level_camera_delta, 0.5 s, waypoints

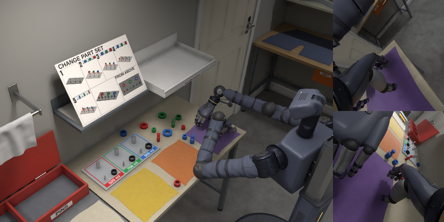R 293 1388 1660, -9 99 7, -69 -1 -72, 61, tips 15 9 125, 21 85 126, 4 85 125, -12 86 122, -27 83 111. L 397 1388 1560, -9 99 8, -66 0 -75, 61, tips 15 -9 124, 21 -84 126, 4 -85 125, -12 -86 122, -26 -84 111. Base. Camera 1431, 3 62 79, 100 -4 0

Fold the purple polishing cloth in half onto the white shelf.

R499506500501497500499t500500500i500500500m500500500r500500500l499505499 L501506501501501500501t500500500i500500500m500499500r500500500l499496498
